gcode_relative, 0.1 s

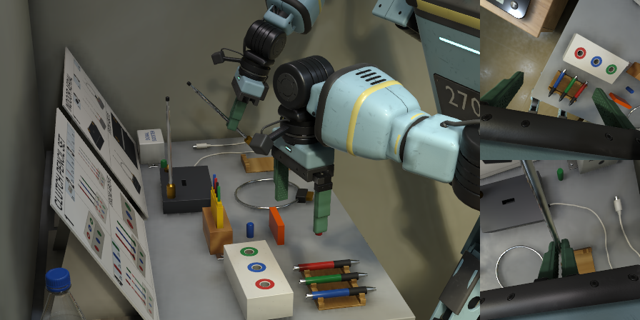R 324 -555 123, 34 -12 -93, -31 -95 1, 7. L 485 19 211, 0 0 -100, 0 -100 0, 110. Base. Camera 1068 978 795, -41 -82 -41, -90 45 0

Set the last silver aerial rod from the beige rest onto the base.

T1 G91 G1 X16.5 Y2.5 Z1.2 A-1.9 B-5.3 C0.1 S0.0
